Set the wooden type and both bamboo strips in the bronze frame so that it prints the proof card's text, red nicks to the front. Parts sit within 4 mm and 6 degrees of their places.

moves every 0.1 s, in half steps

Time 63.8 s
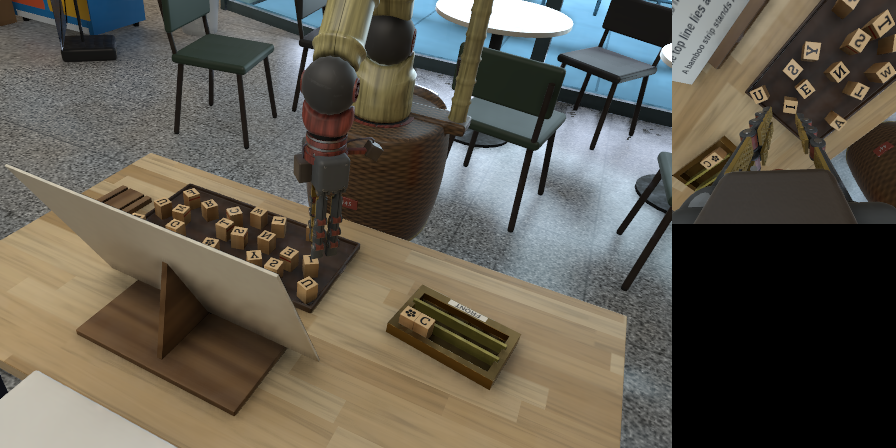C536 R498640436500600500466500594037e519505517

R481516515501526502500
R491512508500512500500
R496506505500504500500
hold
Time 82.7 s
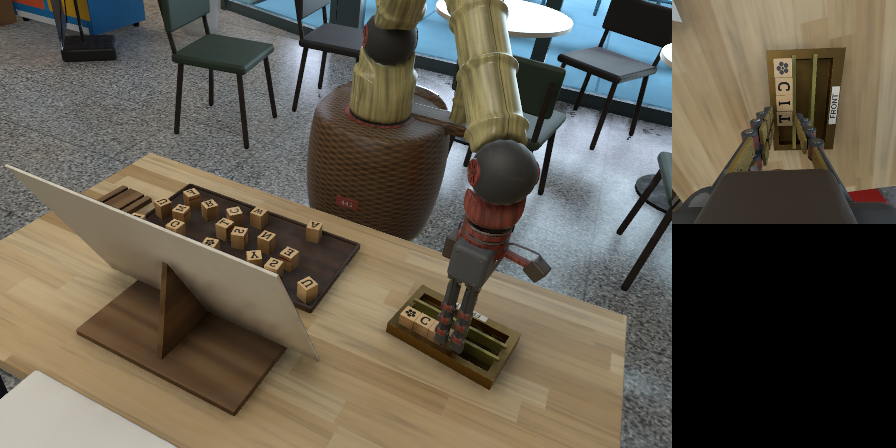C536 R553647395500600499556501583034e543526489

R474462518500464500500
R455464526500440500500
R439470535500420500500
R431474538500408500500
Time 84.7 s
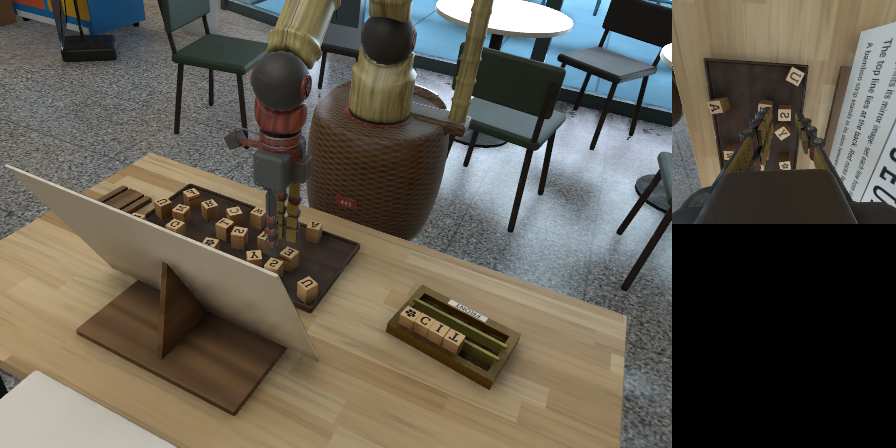C536 R479639434500600500474500403037e511507514

R443512530500420500500
R454514525500436500500
R464514522498452501500
R479512515499470503500
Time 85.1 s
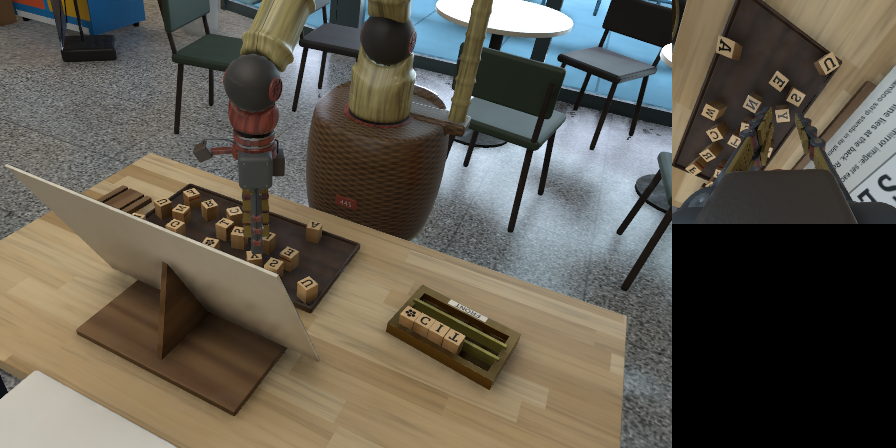C536 R470642439500600500518500402037e506508515

R488510508501484502500
R495506503
R499500503500498500500
hold
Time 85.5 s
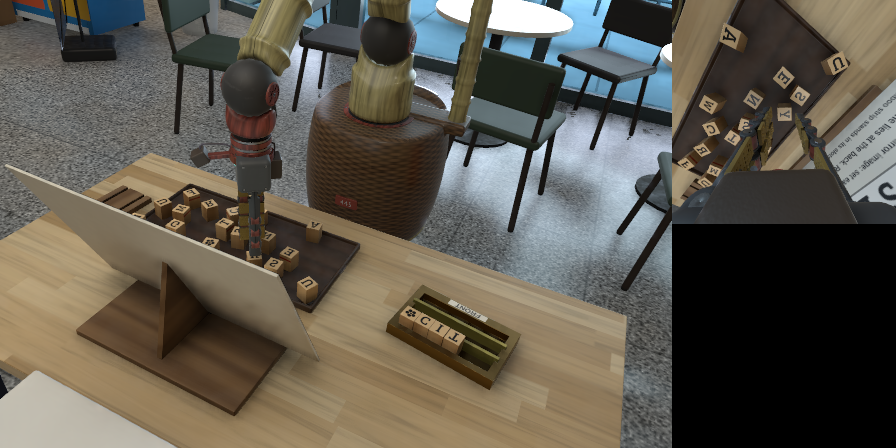C536 R469644439500600500522500403037e505509515

hold
R499498503
R498498501
hold
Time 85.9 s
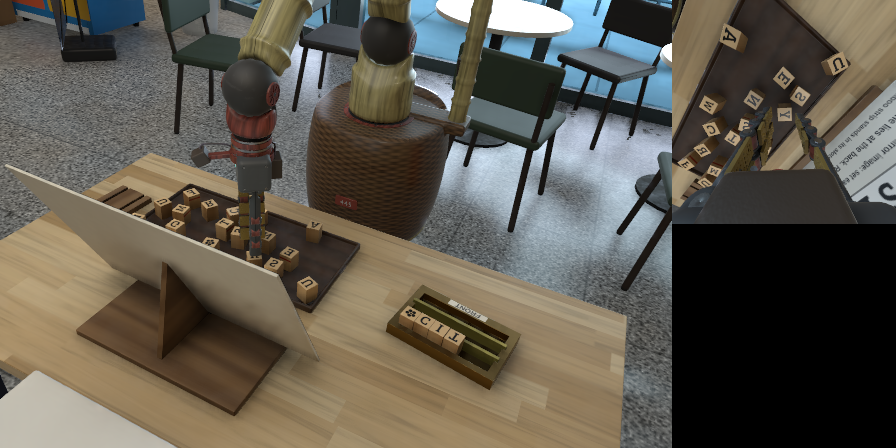C536 R469644439500600500522500403037e505509515

hold
hold
R499506503
R498518501
R499528498
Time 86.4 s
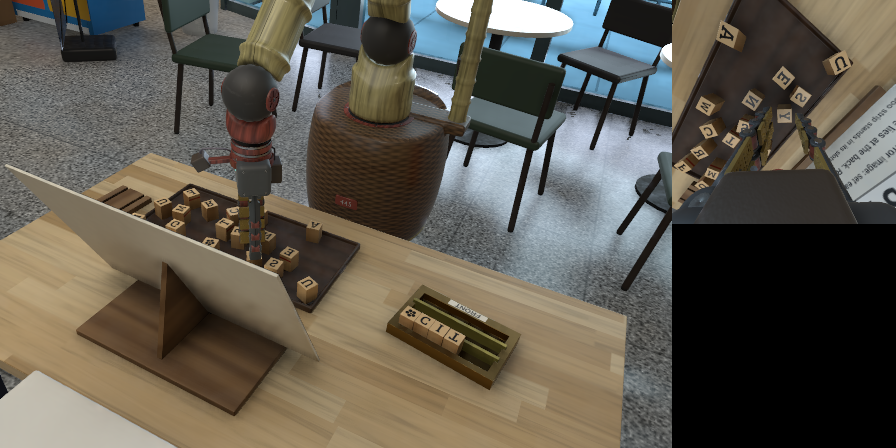C536 R469646439500600500522500403037e505510513

R499530498498500501463
R499522503
R501510504
hold
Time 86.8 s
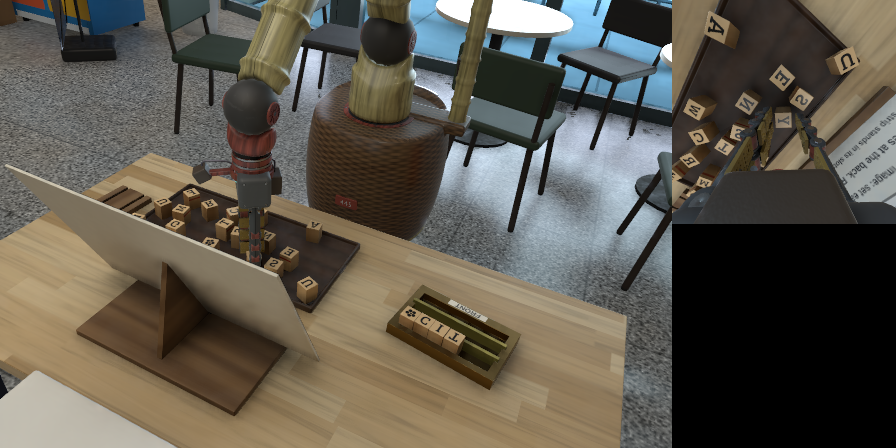C536 R469651439499600500522500403037e504512511

hold
hold
hold
hold
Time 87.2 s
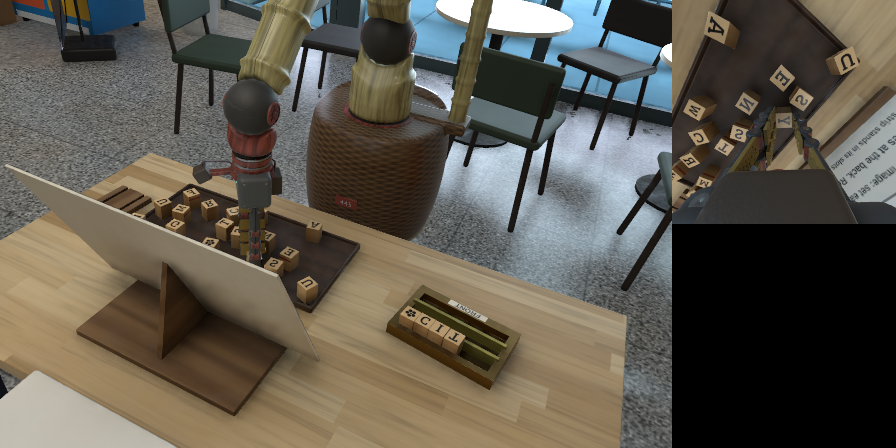C536 R469651439499600500522500403026e504512511

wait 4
R499498503
hold
hold
R499486503
R499472503
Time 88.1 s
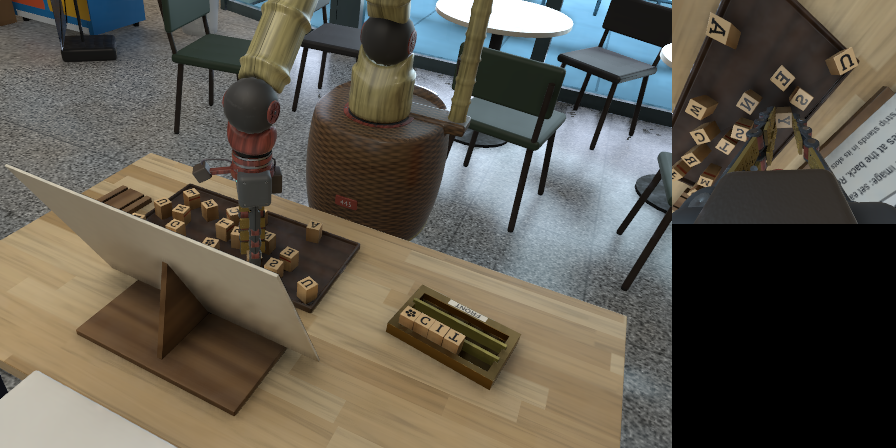C536 R469650439499600500522500403025e504512512

R498450501
R503438501
R514444495502504499500
R531460486502508499500
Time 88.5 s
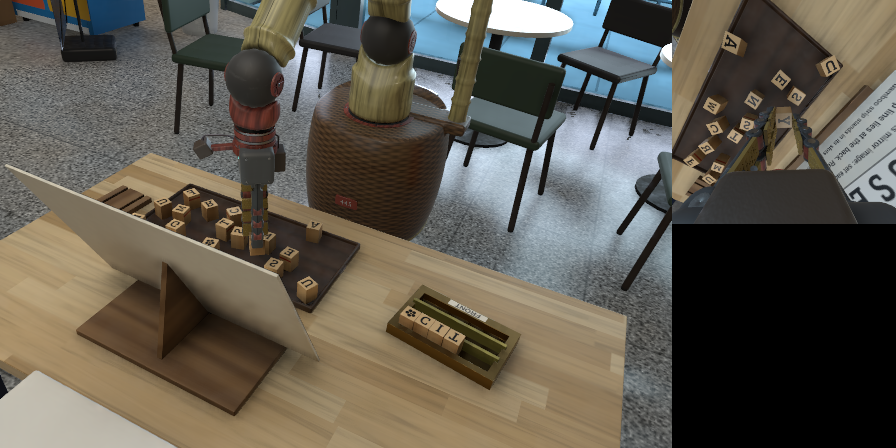C536 R471639438500600500520500402025e507507516

R556470468500514500500
R581472459500522500500
R600478450499528498500
R609482446499530498500
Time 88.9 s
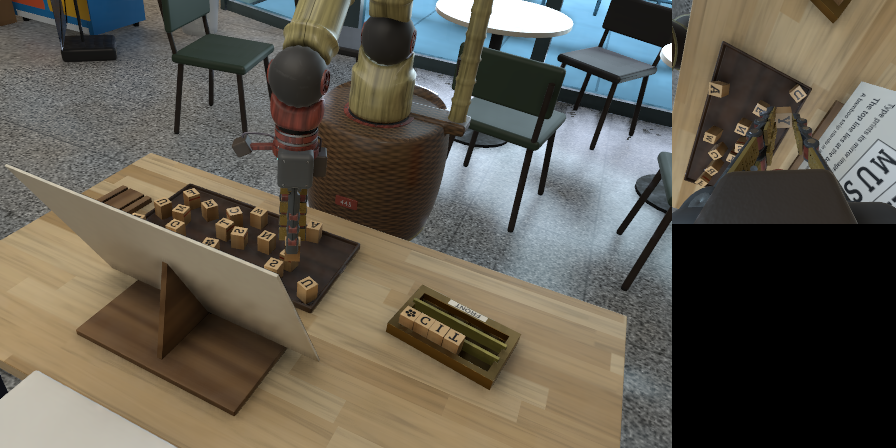C536 R490634428499600500503500400025e514506513

R612488444499530498500
R613488441499530498500
R611494442499530498500
R613496441499530498500
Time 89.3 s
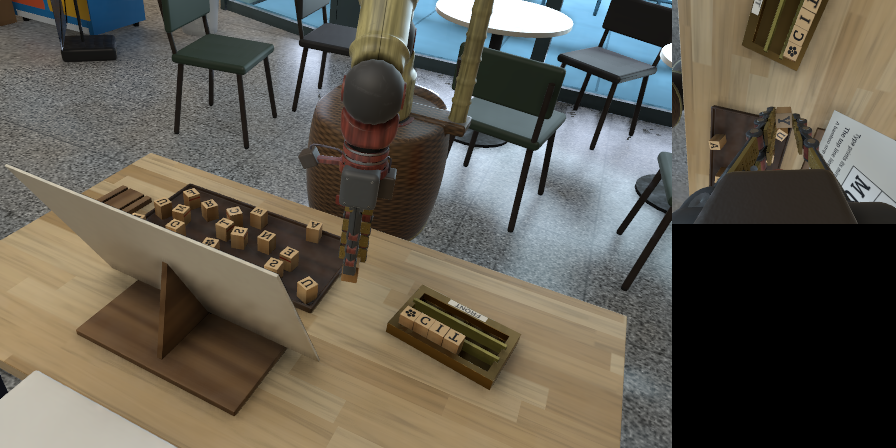C536 R515633415499600500480500402025e525509506

R614500443499530498500
R611502442499530498500
R611506445499530498500
R608508445498530497500
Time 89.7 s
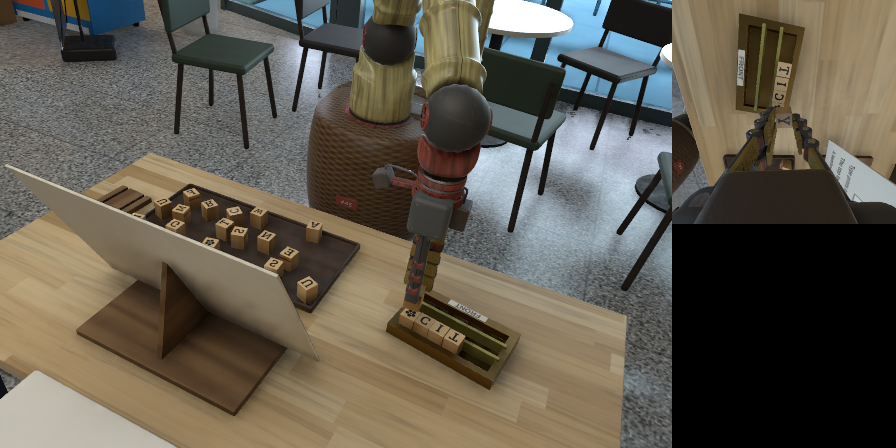C536 R539634402499600501458500409025e535515497

R597512450498528497500
R582514457499524498500
R565514467499518498500
R549514476497512499500
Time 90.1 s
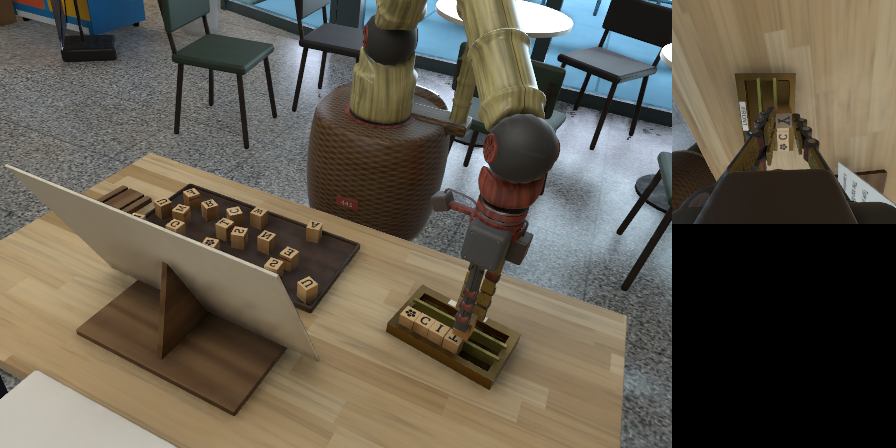C536 R555638393499600501445501416025e544524489

R528512488497508499500
R514510495
R503504501499502498500
R499500503
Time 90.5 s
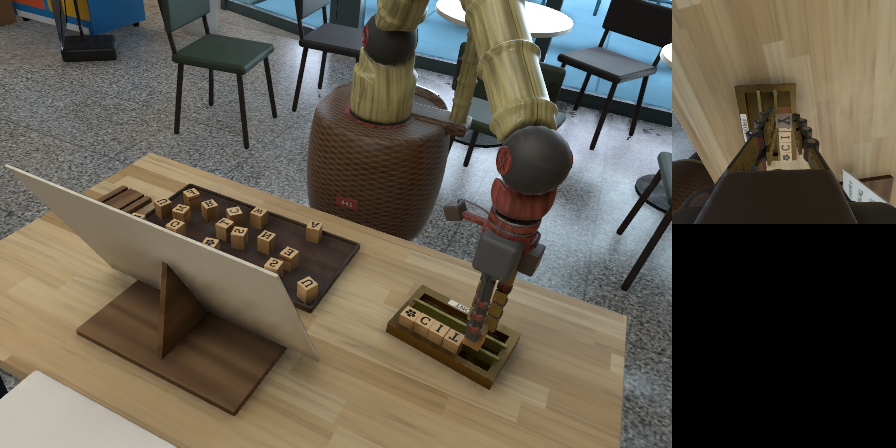C536 R559641391500600500442500419025e546527487

hold
hold
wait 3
R498502501
R497508499502500499500
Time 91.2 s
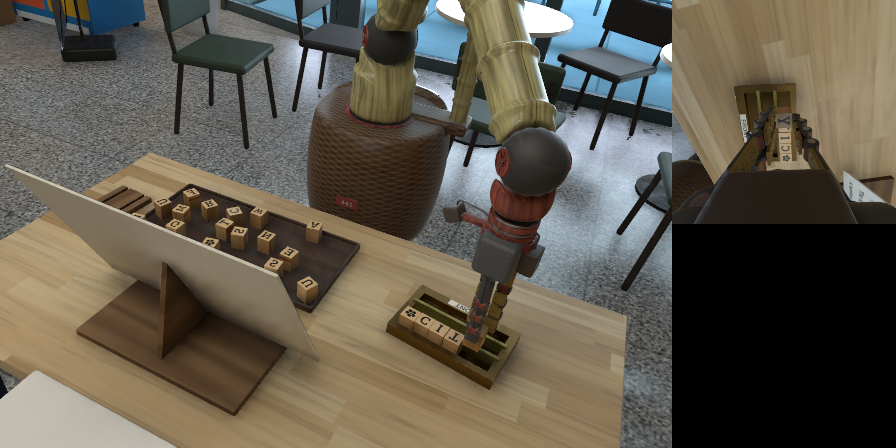C536 R559642391500600500442500419025e546527487

R497514502
R498518504
R499526503
R499532503
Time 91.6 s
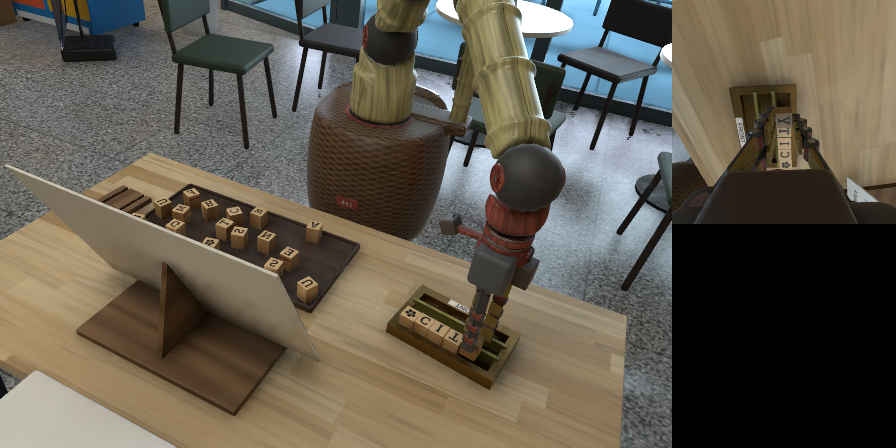C536 R559647391500600501442501419025e546530485

R496524505
R493510507
hold
R497502502
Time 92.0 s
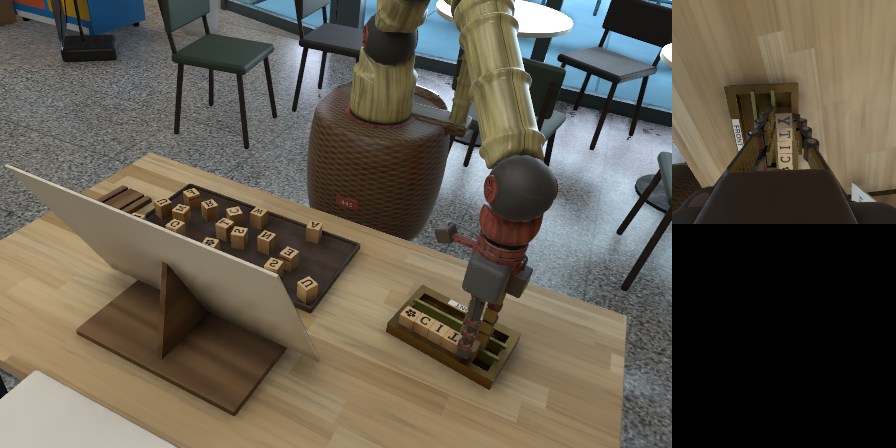C536 R559650392500600502442502419025e546531484

R498498501
R498504501
hold
R498500501498500501500
hold
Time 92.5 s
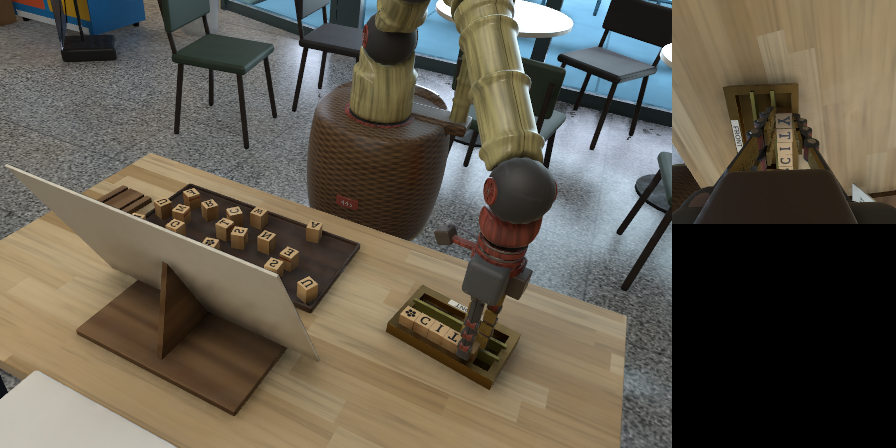C536 R559651392500600501442501419025e546532484

hold
R498498501498500501510
R498500501498500501509
hold
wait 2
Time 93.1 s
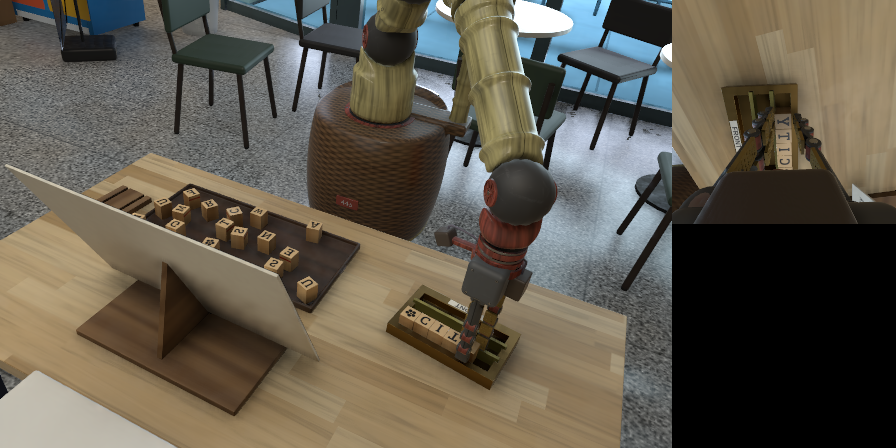C536 R558652391500600501441501419029e546532484

hold
R501494504500500500500
R501494504
hold
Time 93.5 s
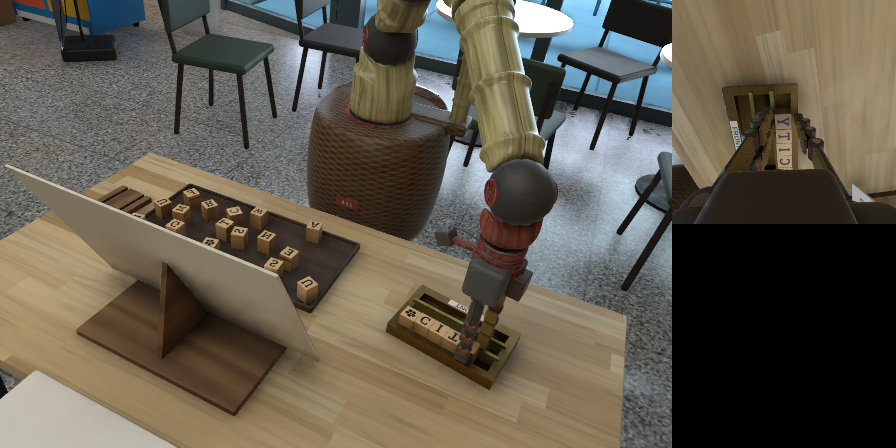C536 R559652391500600501441501419034e546532484

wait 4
R498494504
hold
hold
hold
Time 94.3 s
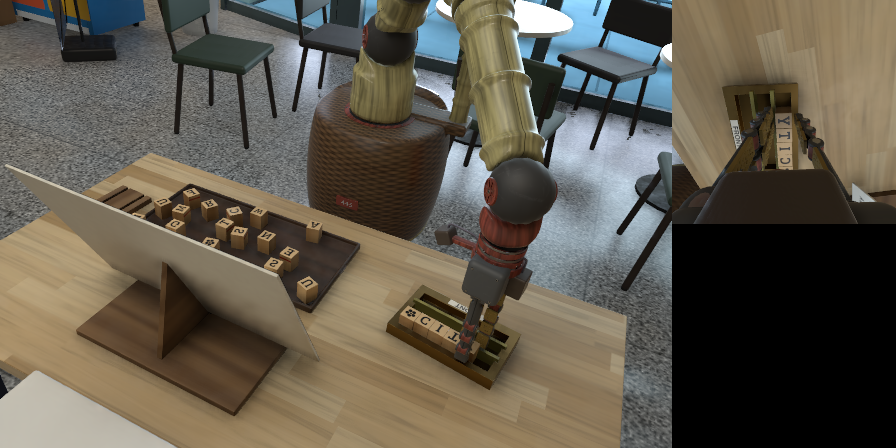C536 R558651392500600501441501419034e546532484

R499482503
R498468504500502500503
R482460510500506500500
R463462521500510500500
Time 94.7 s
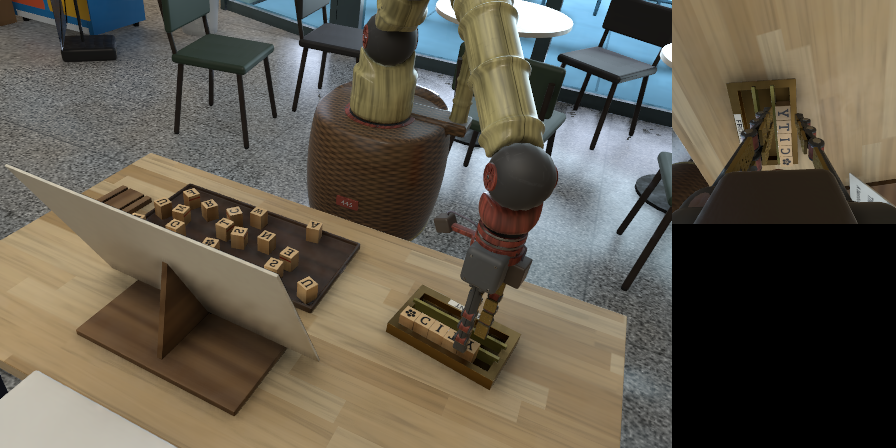C536 R556646393500600501439501421037e545529486

R433462534500520500500
R408464547500528500500
R391470556500532500500
R384476561500536500500
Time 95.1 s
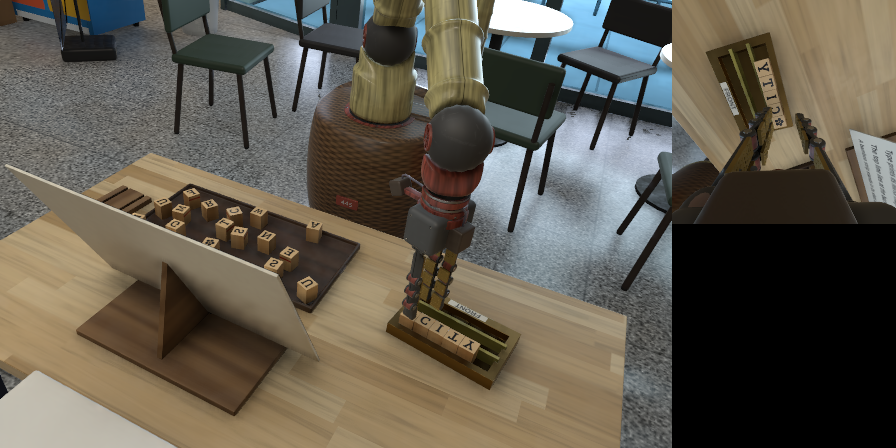C536 R536639403500600500424501435037e536519494

R380480562500538500500
R380484562501536502500
R380486562501536502500
R378490563501538502500
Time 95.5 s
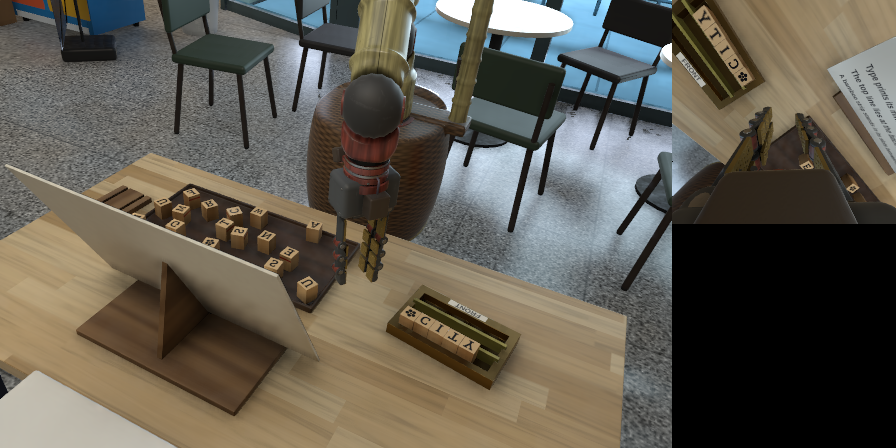C536 R510636416501600500409501459037e524511504

R378492563501538502500
R378496563501536502500
R380498562501536502500
R378502560501538502500
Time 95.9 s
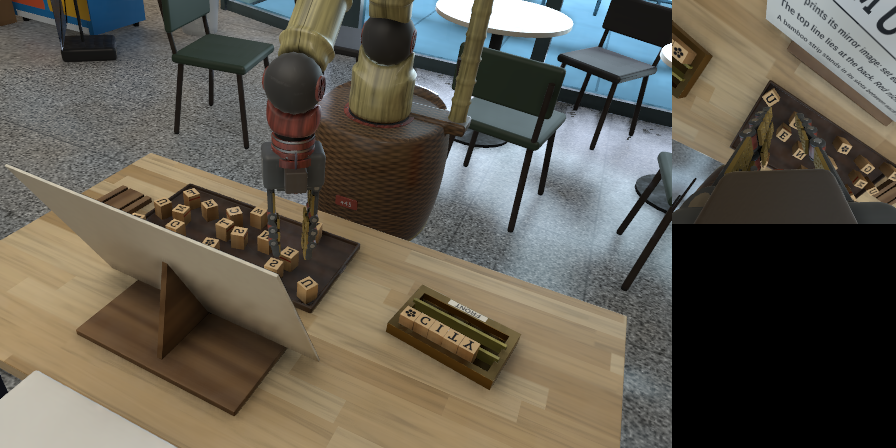C536 R483636429501600500401501486037e513508511

R378504560501538502500
R381508560501536502500
R392510555502532503500
R407514548502528503500
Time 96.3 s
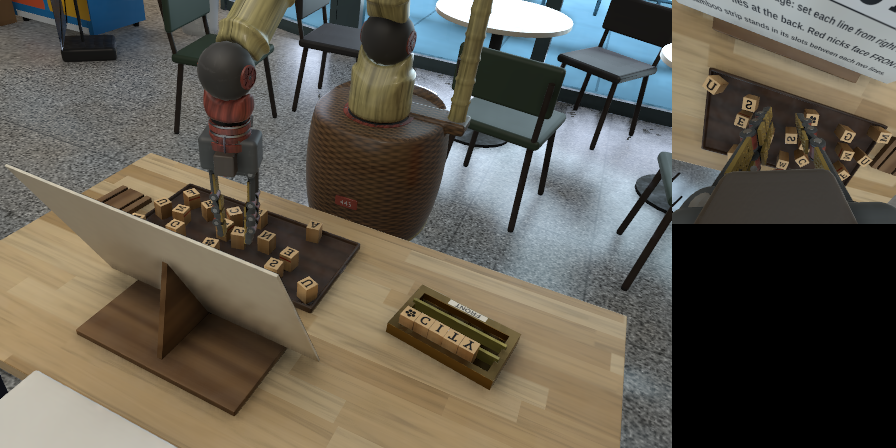C536 R462638439501600500400501509037e502508516

R426516537499522503500
R444518529499518503500
R465516520501512502500
R482514510
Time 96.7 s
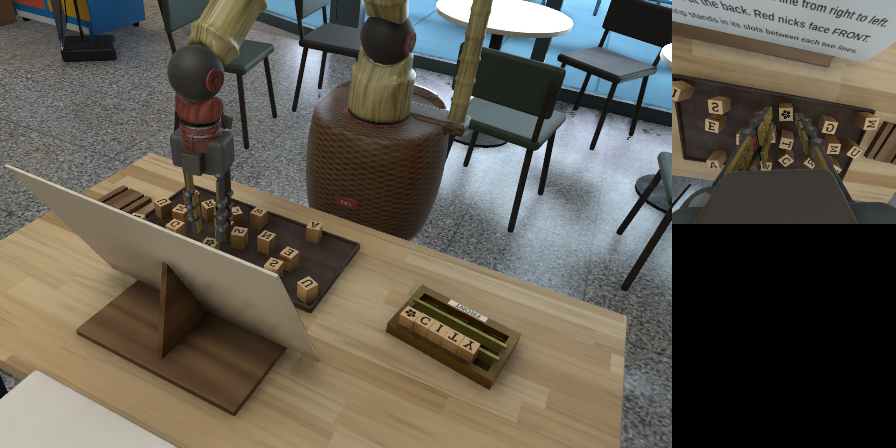C536 R448643446501600500403501523037e496510517

Re497516495
R499500503
hold
hold
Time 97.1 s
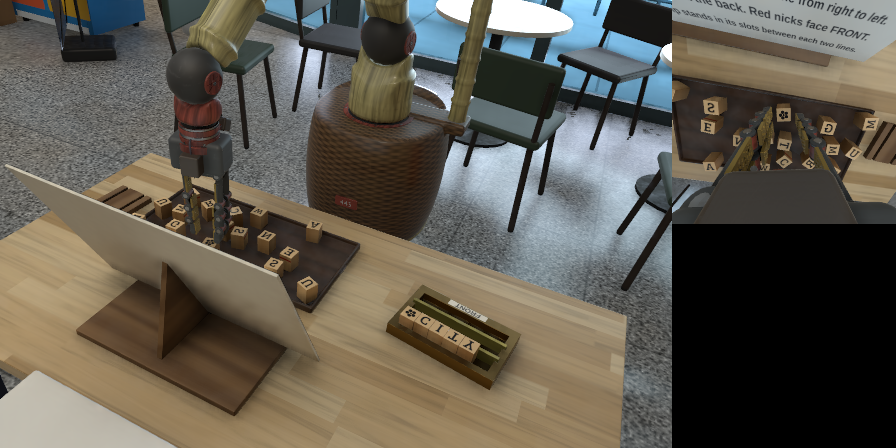C536 R448644446500600500403500523037e495511517

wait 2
R503498501
R504498499
R503498501
hold
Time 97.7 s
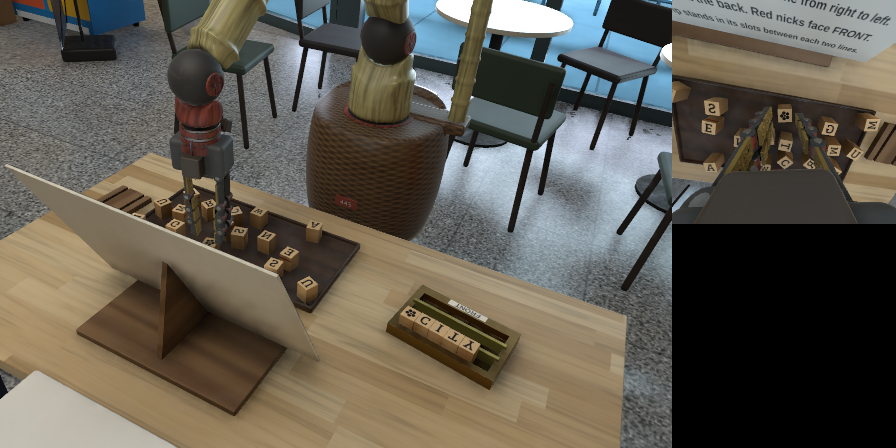C536 R448644446500600500403500523037e496512517

hold
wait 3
R499508503
R499518506
R499528506
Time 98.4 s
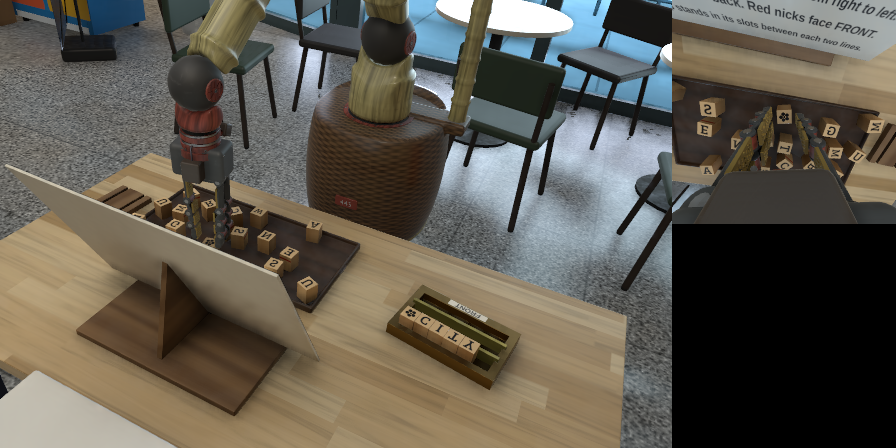C536 R448647446500600500403500523037e495513516

R499530503498500501463
R499522503
R501510502
hold
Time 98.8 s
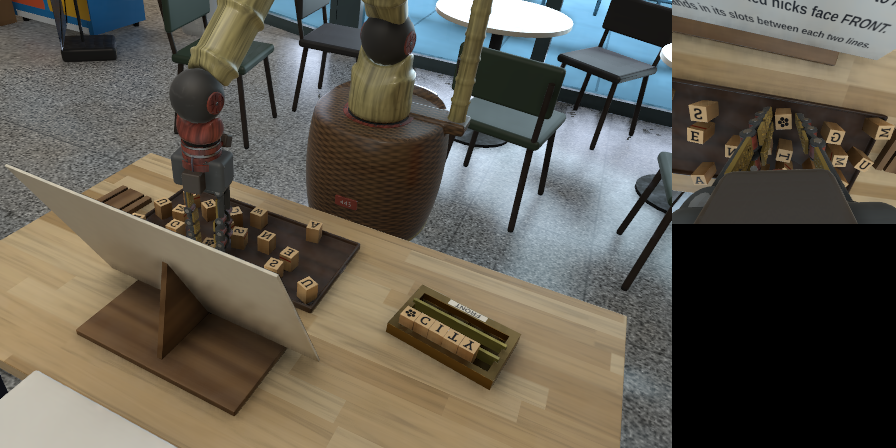C536 R448652446500600500403500523036e494515514

hold
hold
hold
hold
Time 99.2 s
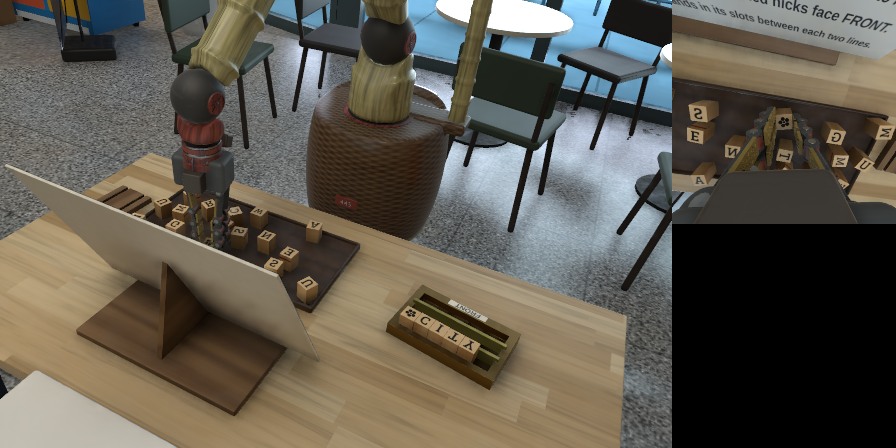C536 R448652446500600500403500523025e494515514

hold
R499484503
R499468503
R501448502
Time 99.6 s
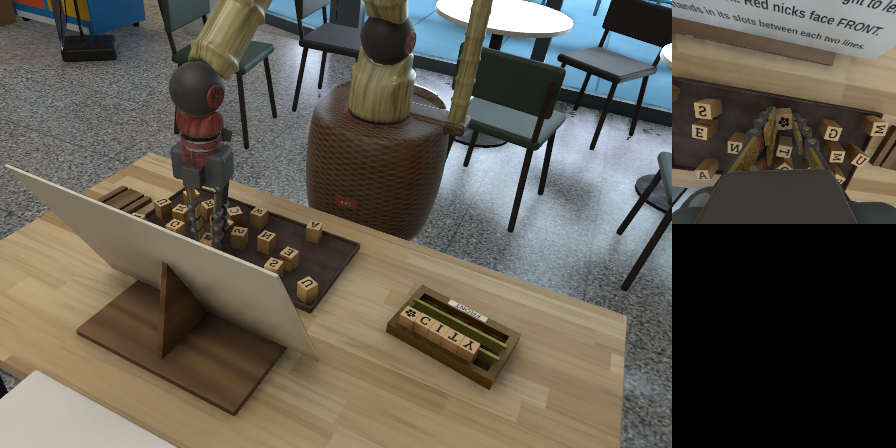C536 R448648446500600500403500523025e495513515

R503438501500502500500
R517446493502508499500
R536462485502516499500
R560472471500528500500
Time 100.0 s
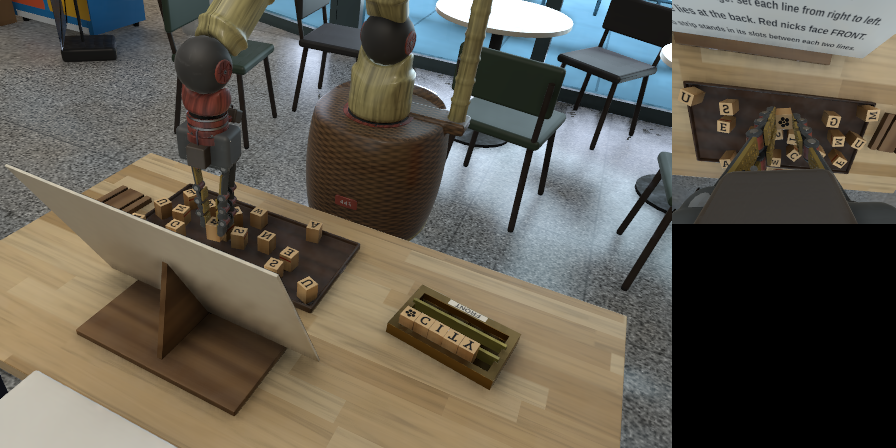C536 R453638444500600500405500532025e499509518

R582476460500540500500
R601480452500548500500
R613482446500554500500
R617484443499556498500
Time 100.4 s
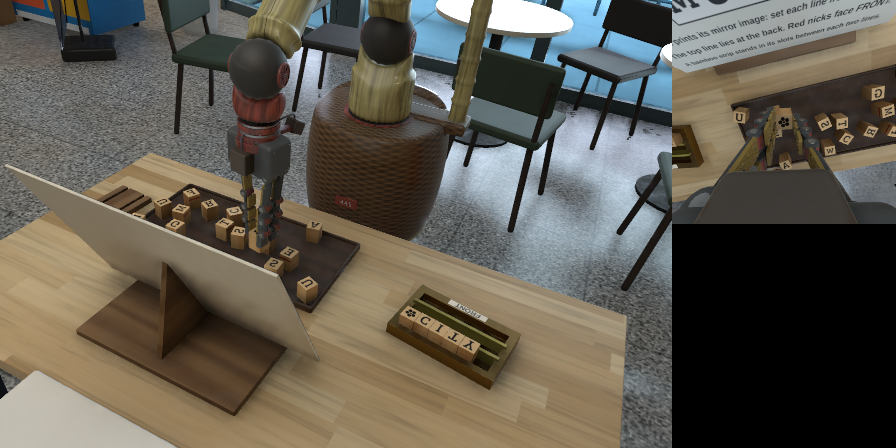C536 R476634432499600501423499564025e508507515

R615488445499556498500
R615492445499556498500
R615494445499556498500
R614494443498556497500
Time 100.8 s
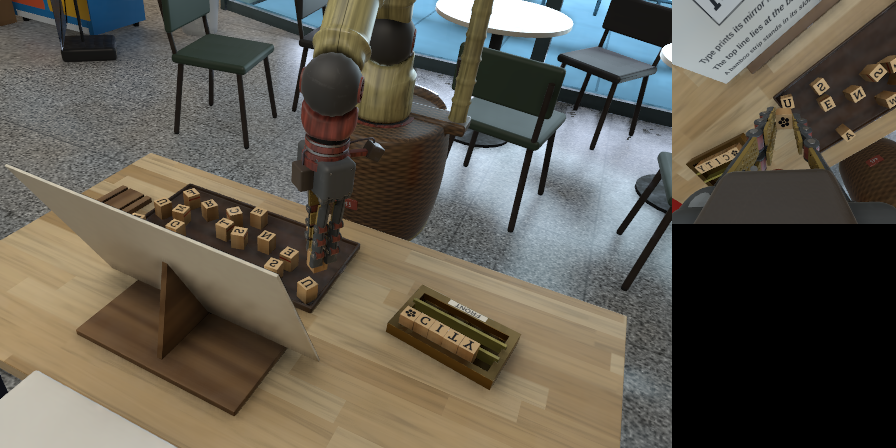C536 R501633420499600501456499590025e519508509

R614494443498556497500
R615498445499556498500
R614500443499556498500
R614502443499558498500
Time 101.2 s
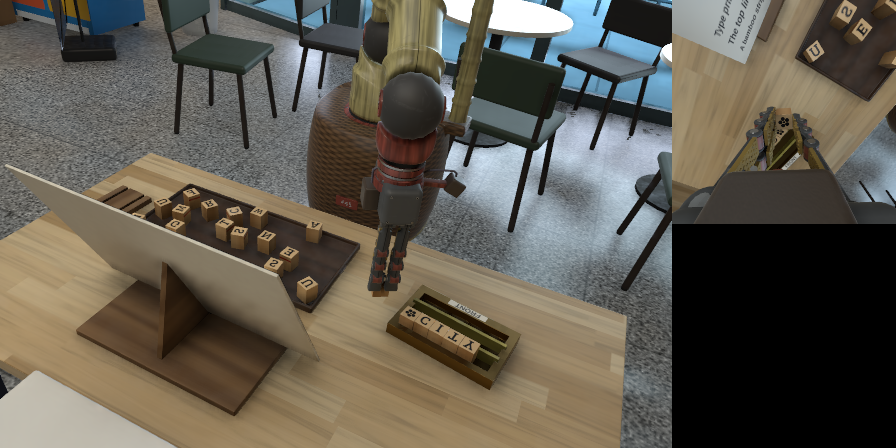C536 R526633407499600501497499600025e529513501

R614504443497558499500
R612506447497554499500
R607508448499552498500
R595510454499548498500
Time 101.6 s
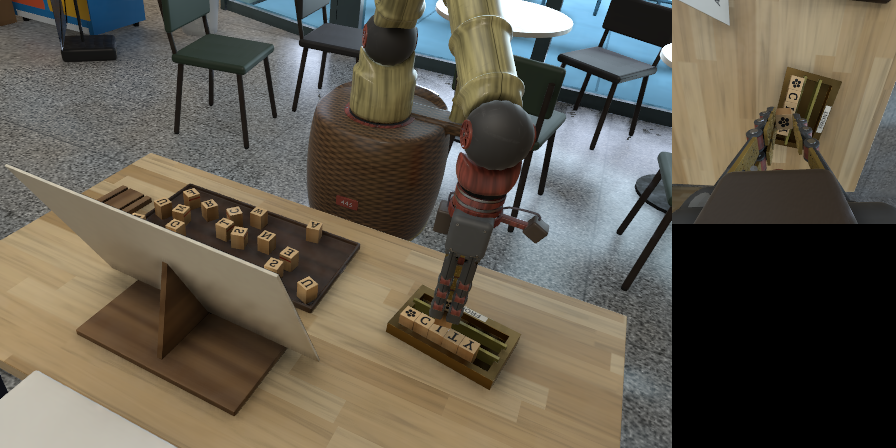C536 R548635396499600501533499594025e540521492

R579512460497540499500
R563512471496532498500
R547512480499524498500
R528510488499516498500
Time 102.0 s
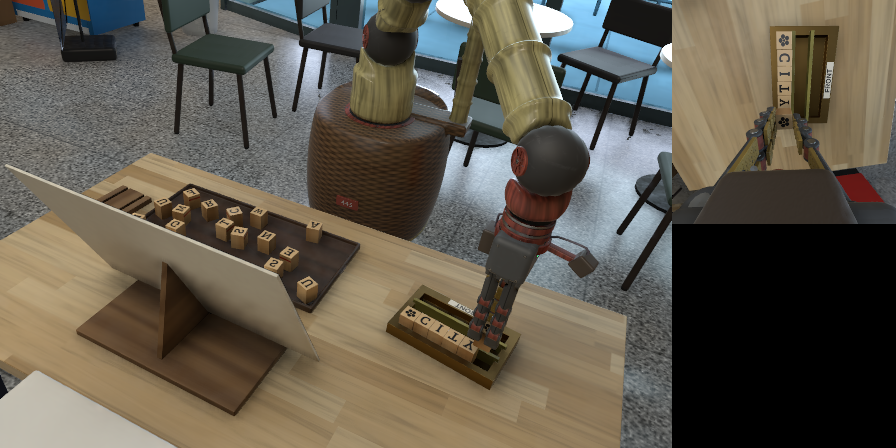C536 R562639388499600501555500583025e548529485

R515508494499508498500
R504504499
hold
hold
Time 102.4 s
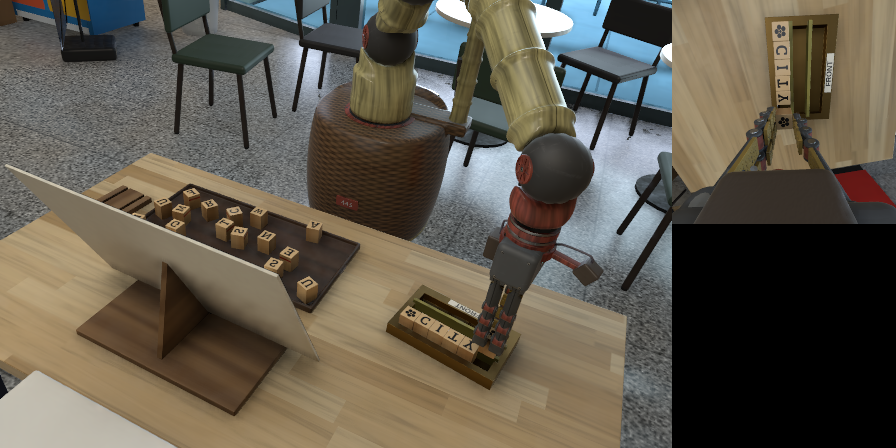C536 R564640387500600501558499581025e548531484

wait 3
R498494504
hold
hold
R499496506
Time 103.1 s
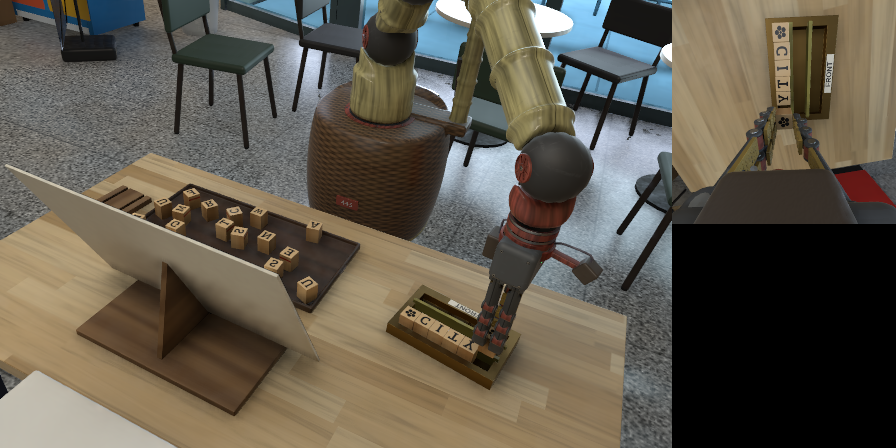C536 R564640387500600501558499581025e548530484

hold
hold
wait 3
R498504501498502501500
R498510501498504501500
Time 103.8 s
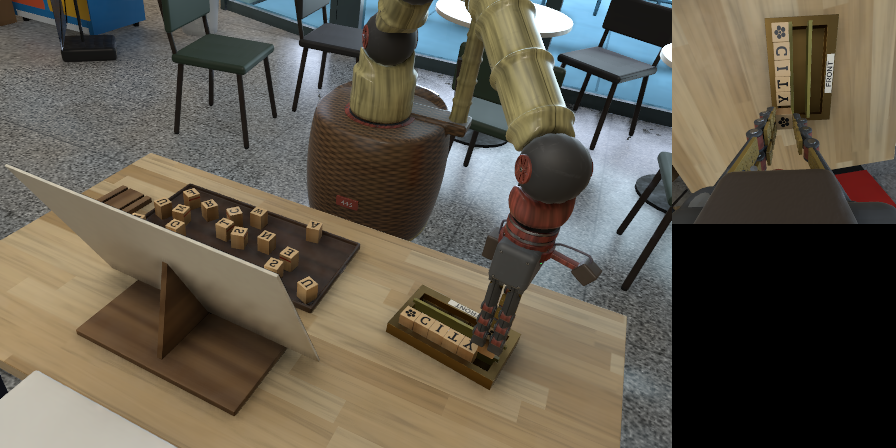C536 R564641387499600500559500581025e548531485

R498516504
R498518504
R498516504
R498512504
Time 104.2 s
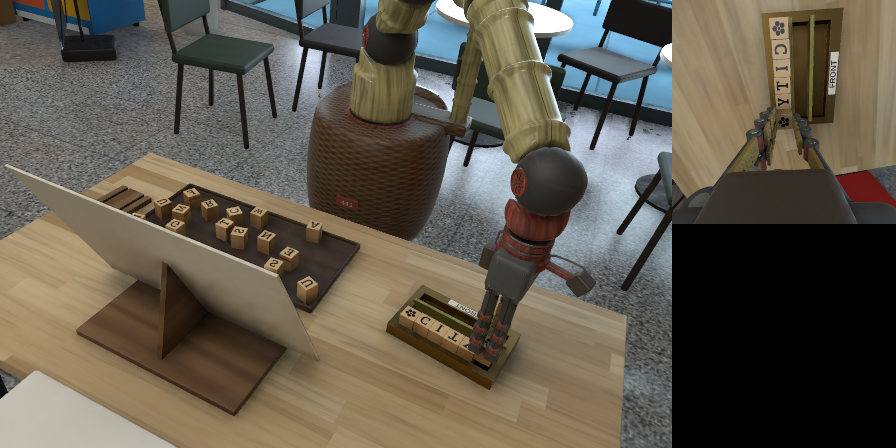C536 R564646387499600500560500580025e549532484

R498506504
R498506504
R499504503
R499508503
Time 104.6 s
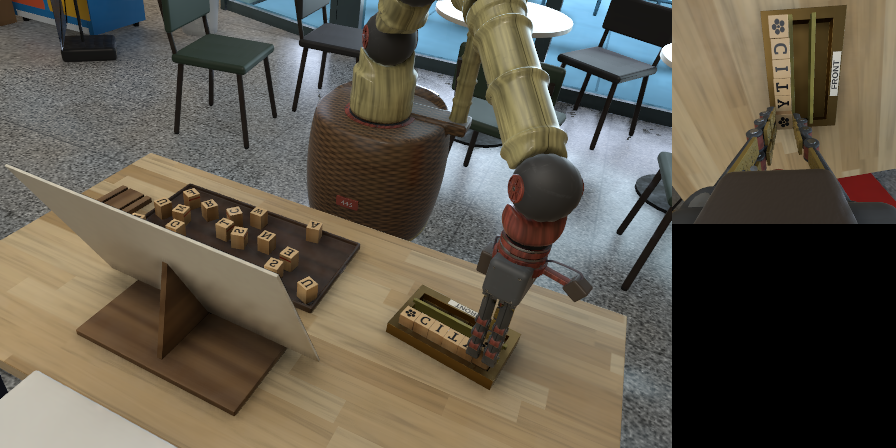C536 R564648388499600500560500580025e549533483

R499508503
R499512503
R499516503
R498514501
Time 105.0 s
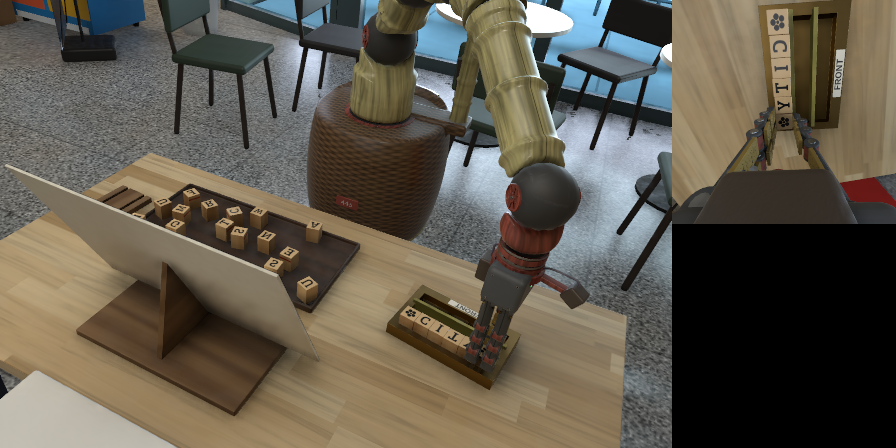C536 R564651388499600500560500580025e549535482

R499502503
R498498504
hold
hold
R498498504500500500510
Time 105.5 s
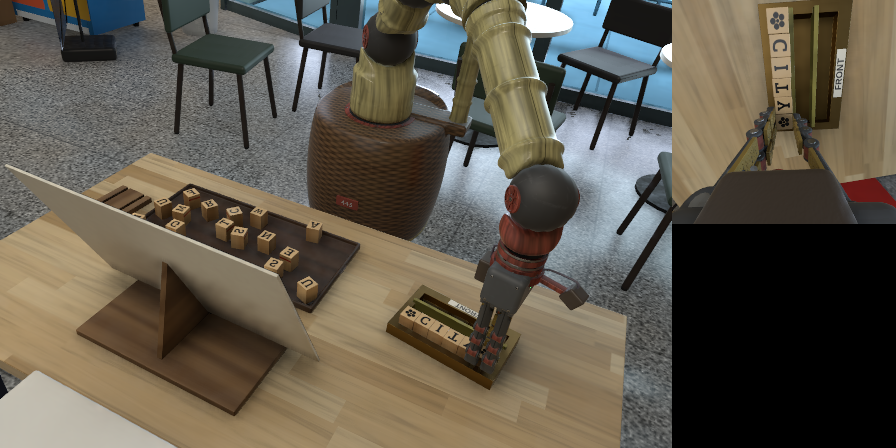C536 R564651388500600500560500580025e549535482

R498498504498500501509
hold
hold
hold
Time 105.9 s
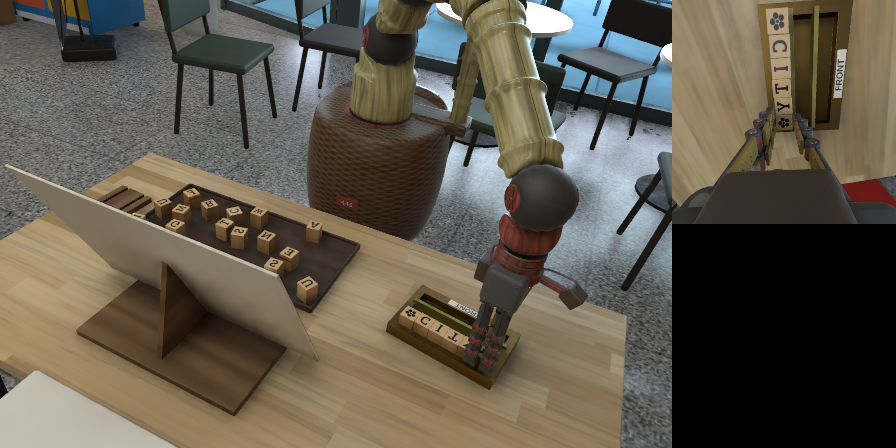C536 R564652388499600500560501580030e549535482

R498496501500500500500
hold
hold
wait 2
R499482503
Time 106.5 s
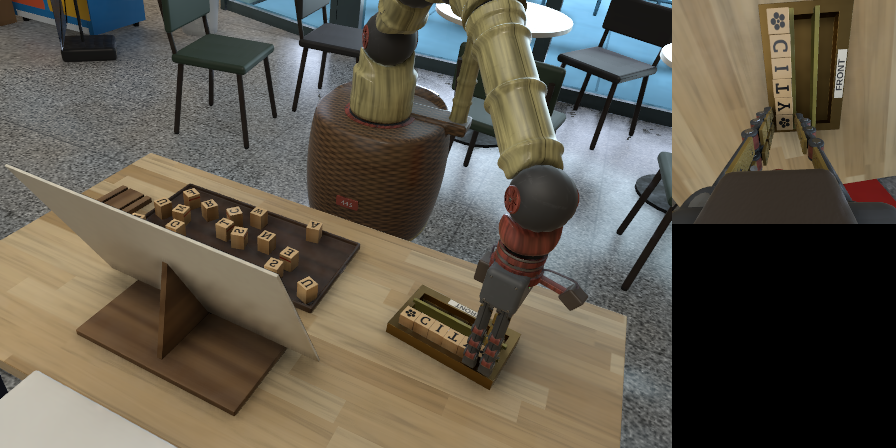C536 R564652388499600500560501580034e549535482

R496468505500498500503
R482460513500494500500
R460462523500486500500
R430466536500476500500
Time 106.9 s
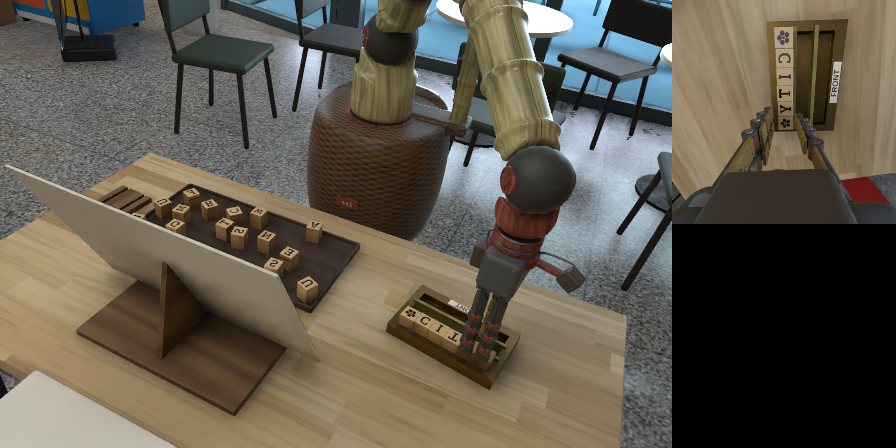C536 R561646389499600500557501582034e547530485

R404470547500466500500
R386474557502460499500
R380476562502456499500
R377480561501456502500
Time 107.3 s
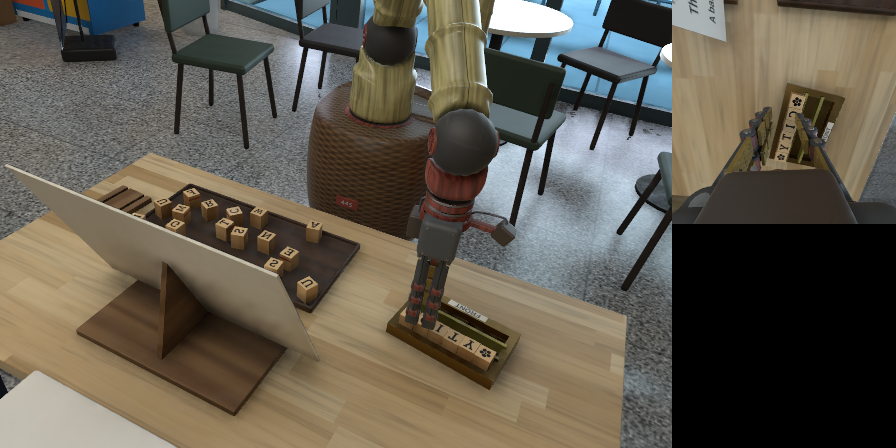C536 R537640401500600499529501596037e535519495

R377482561501456502500
R378486563501456502500
R378488563501456502500
R377488561501456502500
